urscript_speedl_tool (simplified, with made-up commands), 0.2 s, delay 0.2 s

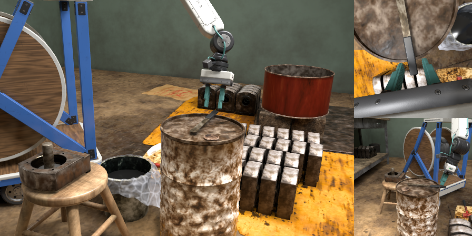R 136 355 1212, -12 94 -31, -93 0 37, 40. Camera 807, 0 32 95, 100 -2 0

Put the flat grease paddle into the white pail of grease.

speedl(in_tool([-0.001, -0.003, 0.009, -0.01, 0.00, 0.02]), a=5)
rq_move(163)
